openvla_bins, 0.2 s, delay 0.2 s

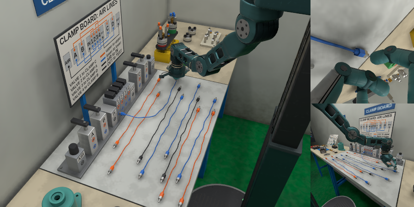R 129 -156 1667, 10 20 97, 13 -97 19, 33, tips 0 30 106, 19 11 137, -20 11 136. Base. Camera 973, 0 -77 -64

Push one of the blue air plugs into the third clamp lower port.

129 132 132 128 128 128 57 128 128 128 128 128 128 128 128 128 128 128 128
